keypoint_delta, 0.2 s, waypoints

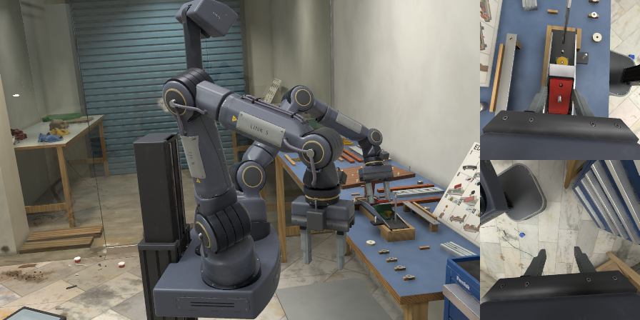R 139 411 818, 0 100 -1, 88 -1 -48, 55. L 467 556 1546, 5 91 -42, -99 0 -11, 49. Base. Camera 1499, -1 24 97, 100 6 0

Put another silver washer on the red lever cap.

R500500500 L499490504493500500507500502 B500500500
